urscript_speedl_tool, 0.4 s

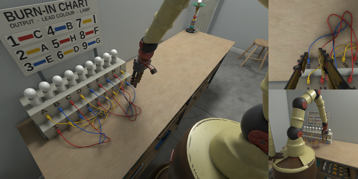R 26 556 638, -17 97 15, -66 0 -75, 34. Base. Camera 688, 2 70 72, 100 -2 0

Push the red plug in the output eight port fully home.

speedl(in_tool([-0.034, 0.014, 0.139, 0.00, -0.23, 0.00]), a=5)
rq_move(209)
set_base([0.000, 0.000, 0.000])
